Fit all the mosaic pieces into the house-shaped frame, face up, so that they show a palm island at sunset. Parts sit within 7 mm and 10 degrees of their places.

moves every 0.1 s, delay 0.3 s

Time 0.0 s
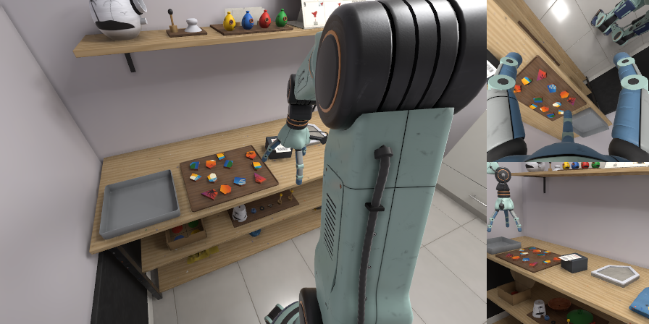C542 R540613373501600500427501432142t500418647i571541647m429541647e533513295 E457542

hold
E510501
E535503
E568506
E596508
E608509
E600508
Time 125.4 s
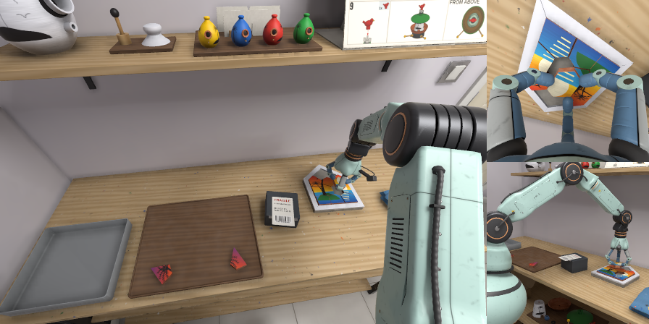C545 R598659377500600500400500492040t500469633i524513632m477513632e574547309 E492545

R500504500
hold
R499500500
hold
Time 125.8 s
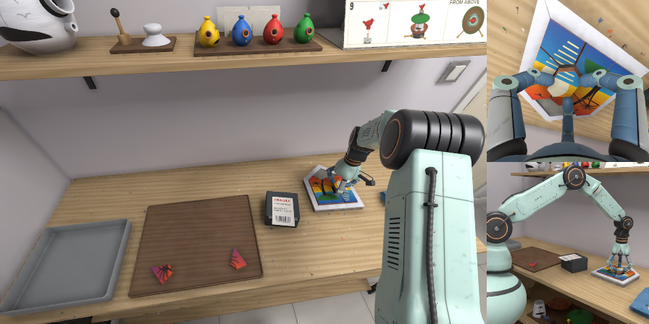C545 R600665378500600500400500492040t500469633i524513632m477513632e575552312 E492545

hold
Ri488496494
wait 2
R500501500
R500502500
R500504500500501500500
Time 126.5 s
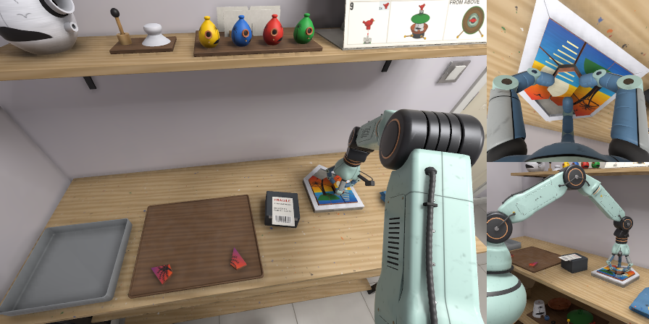C545 R600665378500600500400500492040t500469633i524514632m477513632e575552312 E492545

R499505500
R499505500
R500504500
R500504500
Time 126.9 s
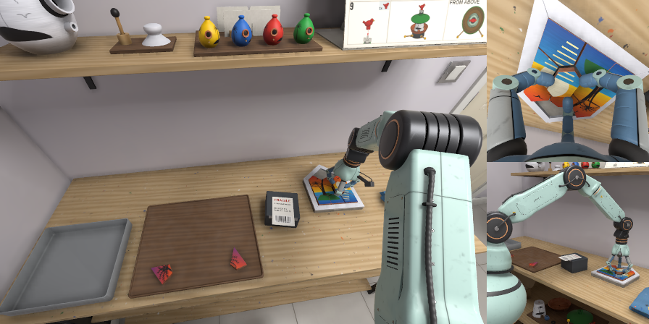C545 R600666378500600500400500493040t500469633i524514632m477513632e575552312 E492545

R500504500
R500504500
hold
hold
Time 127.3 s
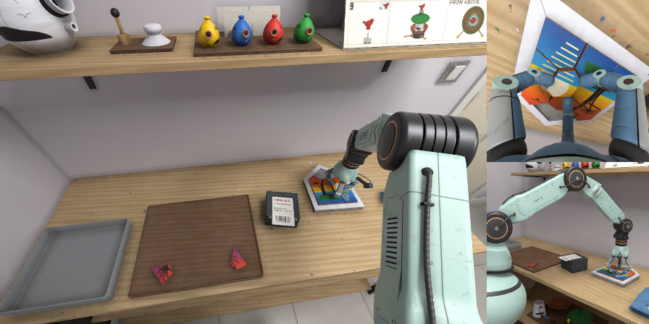C545 R599668378500600500400500493040t500469633i524514632m477513632e576553313 E492545

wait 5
Rt500503499i494498497m505498498
R500498500t500499500i499500500m501500500
R500493500t500498503i502501500m498501500
R500487500
R498480499t500499500i504502500m495503500
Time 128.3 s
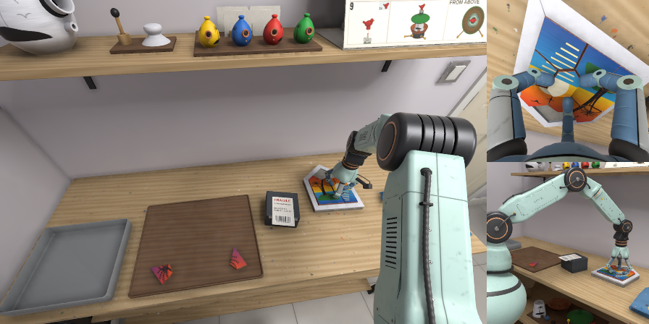C545 R600669378500600500400500493040t500469633i524514632m477513633e576554313 E492545

R494474497i504502501m496502501
R484471492499501500500m497502501
R473472487499502500500
R460477481500504500500
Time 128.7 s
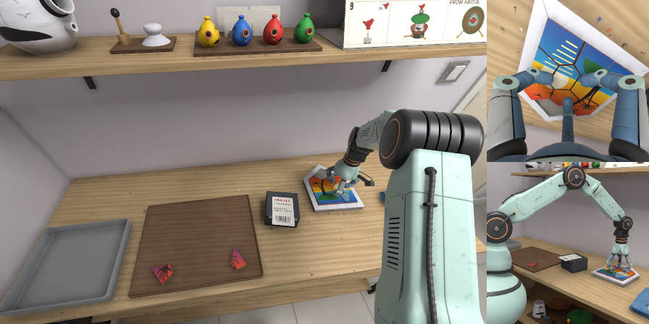C545 R599664378500600500400500493045t500468635i526515632m475514633e575551311 E492545

R450484476500505500500
R443492472499505501500
R441498471499505501500
R440500471499505500500
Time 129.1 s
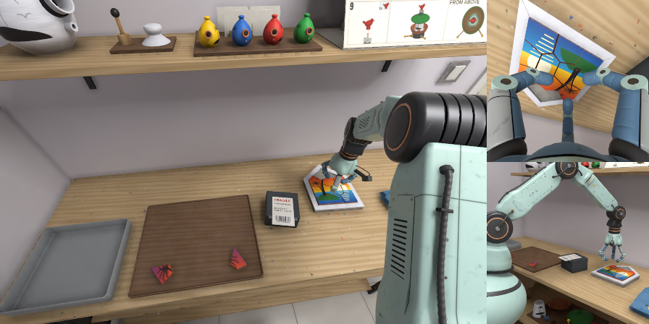C545 R588652372500600500400500496049t500468634i528516633m472516633e568539304 E492545

R440500470499505500500
R440500470500505501500
R440499471500506501500
R441499471499506501500
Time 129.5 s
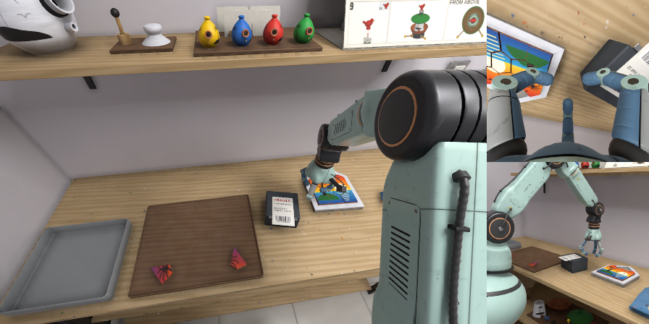C545 R563650360501600500400501504049t500468634i528516633m472516634e556529296 E492545

R440500471499505501500
R440501471500505500500
R440500471500505500500
R440500470499505501500
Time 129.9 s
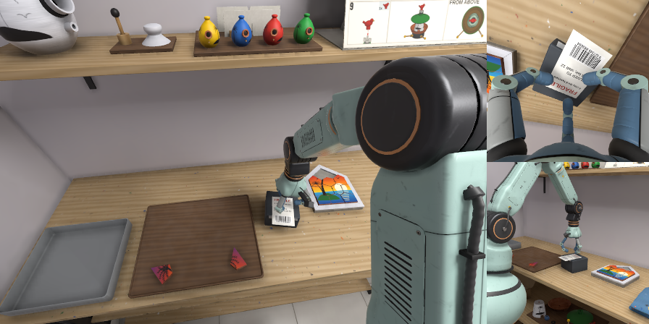C545 R537650347500600500401500513049t500468634i528516633m472516634e546524289 E492545

R440500471499506501500
R439500471499506501500
R440500471500505501500
R440501471500505501500
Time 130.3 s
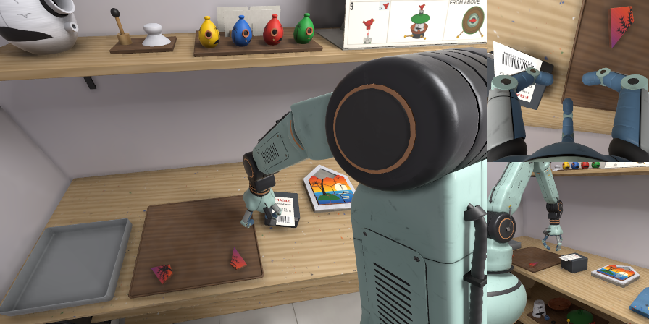C545 R511650334501600500402501520049t500468634i528516633m472516634e536522283 E492545

R439501471499505501500
R440500472499505501500
R440501472500505501500
R441505472500505501500
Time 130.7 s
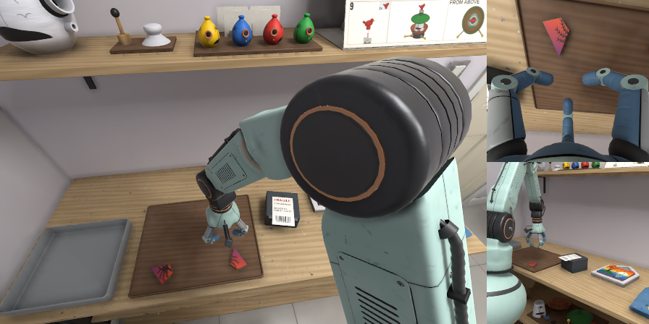C545 R485650321501600501404500528049t500468634i528516633m472516634e524523279 E492545

R443509472499505501500
R451516476499505501500
R460521482500504501500
R474523488
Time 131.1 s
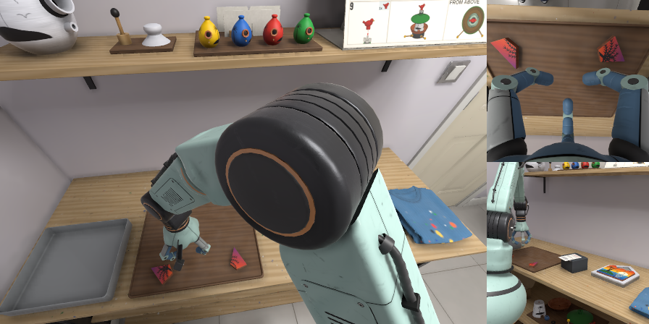C545 R459651309501600501407500536049t500468634i528516633m472516634e511528276 E492545

R486522493
R494518497
R499512500
R500506501500501500500
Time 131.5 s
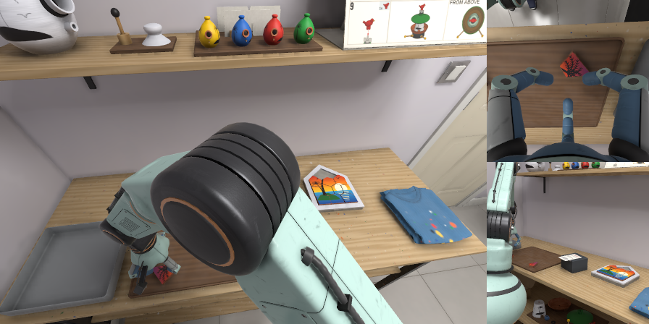C545 R442659300501600500409500541049t500468634i528516633m472516634e498536275 E492545

hold
hold
hold
hold
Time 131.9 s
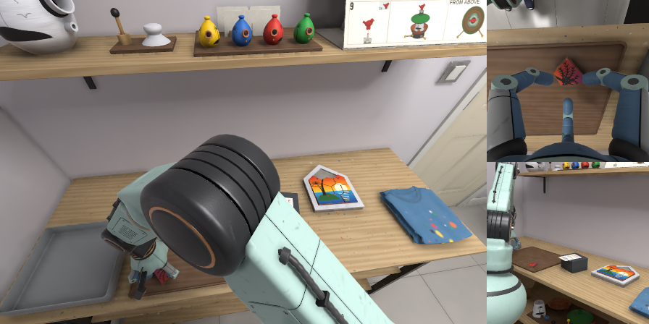C545 R440664300500600500409500541049t500468634i528516633m472516634e495540276 E492545

R500503500
R500506500500499500500
R500511499
R500514499
R500514500
R500512500
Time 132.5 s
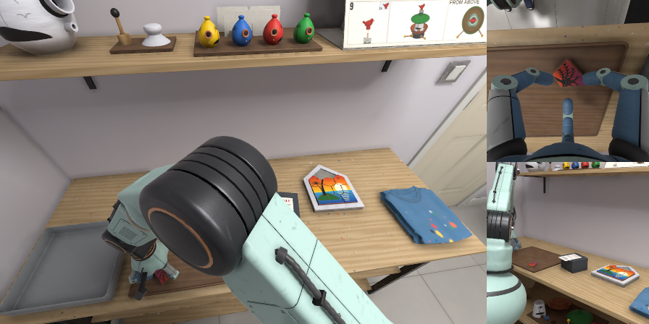C545 R440666300500600500409500541049t500468634i528516633m472516634e495541276 E492545

R501508500
R501505500
R500503500
hold
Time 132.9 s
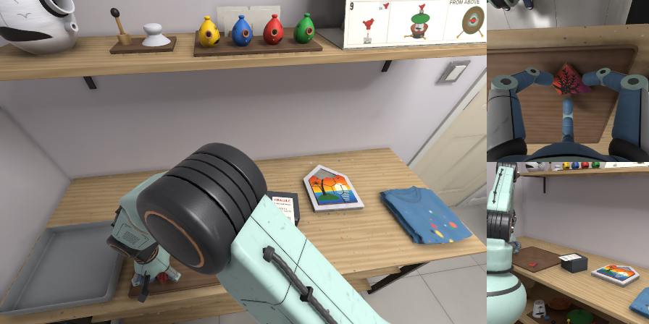C545 R440671299500600500409500541049t500468634i528516633m472516634e492544277 E492545

hold
Rt500505499i495498499m504498499
hold
Rt500504499
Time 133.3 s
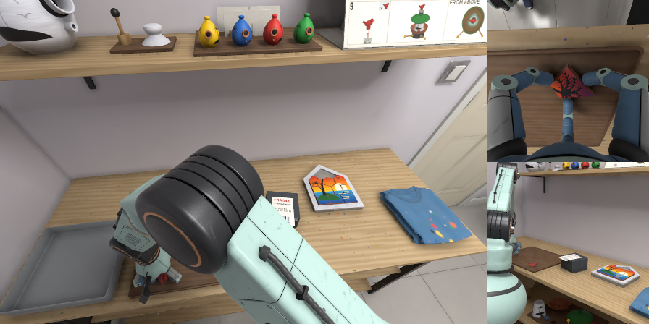C545 R440673299500600500409500541049t500468634i528516633m472516634e492545278 E492545

Rt500506500i495497500m505497500
Rt500503499i499499499m502499499
Rt500505498i495497497m505497497
Rt500505497
Rm505496497
Rt500506497i494496497
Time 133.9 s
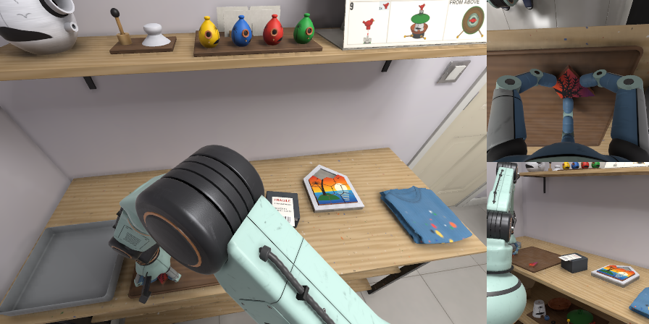C545 R440673299500600500409500541040t500473633i524514633m476515633e492545277 E492545

Rm506495497
Ri493495496m507495496
R500499500t500507496i492495496m508495496
R500493500t500508496m509494495
R500485500t500509496i491494495
R502475501
R505467504500502500500
R514463510499505500500
R525464517499508500500
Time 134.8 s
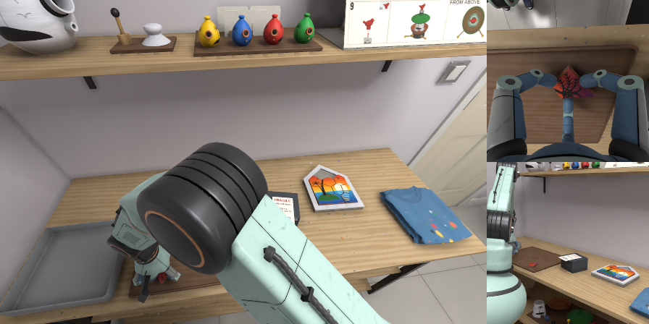C545 R440670299500600500409500541040t500473633i524514632m476515633e493543277 E492545

R538472525500511500500
R547480531500514500500
R552490535500517499500
R555497537500518499500
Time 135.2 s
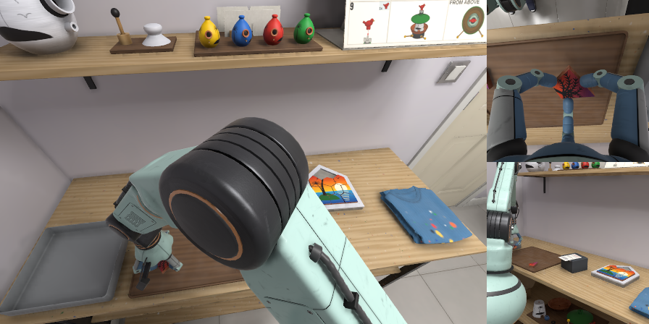C545 R446655304500600500412500547040t500473633i524515632m476515633e503533275 E492545

R556500538500518499500
R555500538500517499500
R556501537500517499500
R556500538501518500500
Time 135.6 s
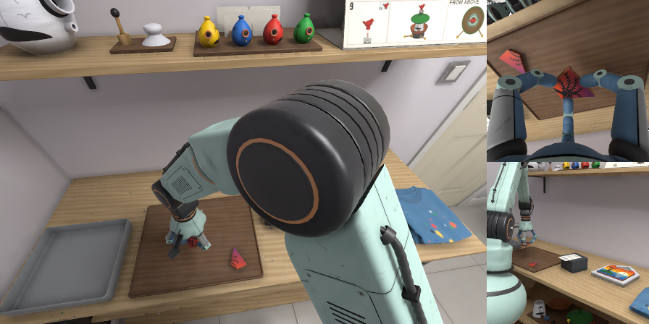C545 R468650318500600500425500566040t500473633i524515632m476515633e517527279 E492545

R556500538501518500500
R556500538500517499500
R555501537500517499500
R555501537500517499500
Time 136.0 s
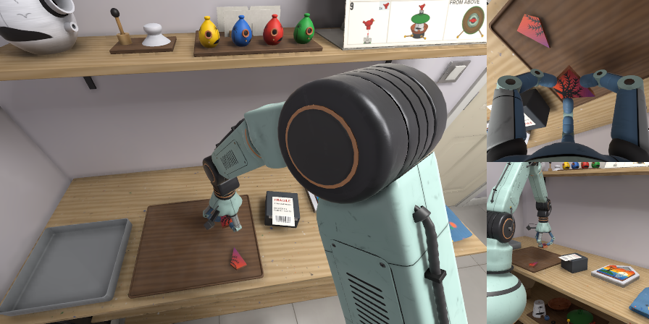C545 R492650334499600500445500584040t500473633i524515632m476515633e528525285 E492545

R556500537501518499500
R555500537501518499500
R555500537500517499500
R556500538500517499500
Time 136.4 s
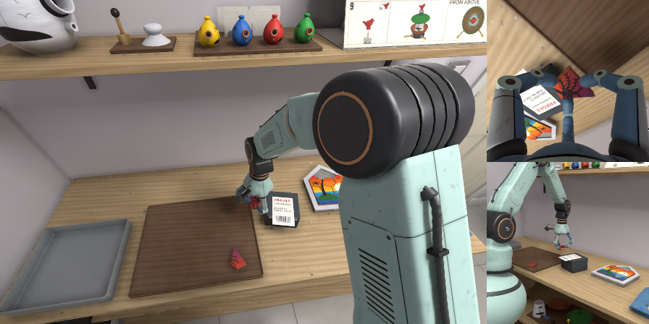C545 R517650351499600499469501595040t500473633i524515632m476515633e538528292 E492545

R556501537501517499500
R556501537501518499500
R555500537501518500500
R555501537500517500500
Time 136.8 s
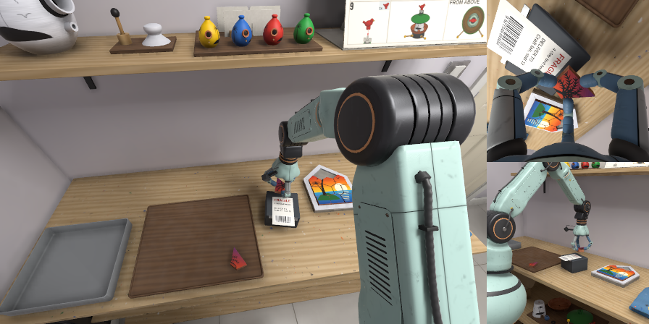C545 R541650367500600499495501600040t500473633i524515632m476515633e547533300 E492545

R554505537500517499500
R552510536501516499500
R546517531501514499500
R537522524501512500500
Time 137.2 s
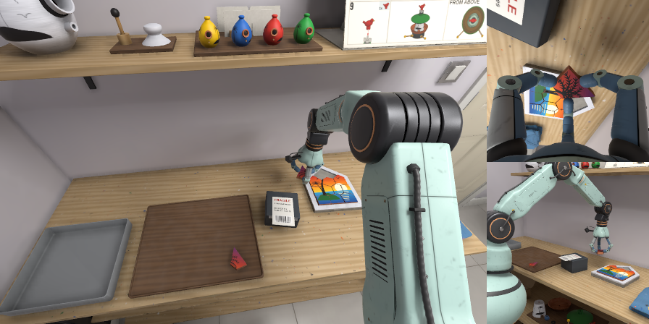C545 R565650383499600499521501598040t500473633i524515632m476515633e558544309 E492545

R523525516501508500500
R512524509501504499500
R504519504
R501512501
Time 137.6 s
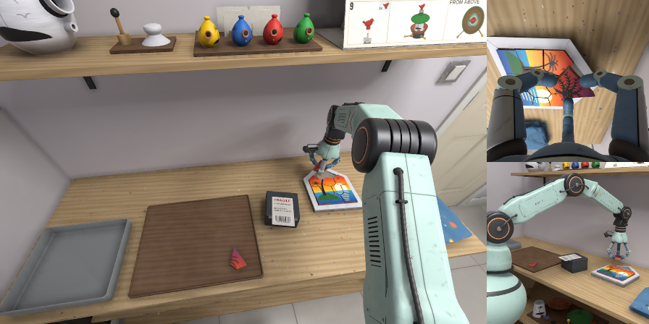C545 R585656396499600499542501591040t500473633i524515632m476515633e569561318 E492545

R500506500
hold
R499500500
hold
